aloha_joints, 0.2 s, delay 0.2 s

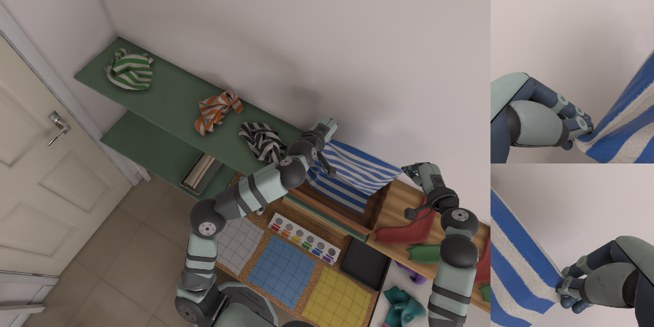R joints 139 22 64 53 39 -30 -58, 662 -119 722, 39 29 -87, 78 41 48, 0, tips 14 43 104, 20 48 107, 4 34 102, -11 38 102. L joints 146 17 63 63 55 -9 -40, 647 127 725, 47 -9 -88, -88 4 -47, 0, tips 17 -39 105, 18 -45 106, 3 -37 105, -10 -38 102. Torso joints 837. Base. Camera 130 147 1431, 39 17 -91, 52 -85 6
[2.554, 0.305, 1.095, 1.094, 0.961, -0.159, -0.690, 0.00, 0.017, -0.039, 0.105, 0.018, -0.045, 0.106, 0.003, -0.037, 0.105, -0.010, -0.038, 0.102, 2.427, 0.389, 1.125, 0.920, 0.682, -0.527, -1.012, 0.00, 0.014, 0.043, 0.104, 0.020, 0.048, 0.107, 0.004, 0.034, 0.102, -0.011, 0.038, 0.102, 0.837, 0.000, 0.000, 0.000]

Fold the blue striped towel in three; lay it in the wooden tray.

[2.610, 0.244, 1.077, 1.066, 0.990, -0.051, -0.602, 0.00, 0.017, -0.068, 0.088, 0.016, -0.023, 0.097, 0.004, -0.029, 0.100, -0.010, -0.038, 0.102, 2.464, 0.414, 1.160, 0.939, 0.641, -0.450, -0.973, 0.00, 0.017, 0.070, 0.088, 0.015, 0.022, 0.095, 0.004, 0.031, 0.100, -0.011, 0.039, 0.102, 0.837, 0.000, 0.000, 0.000]
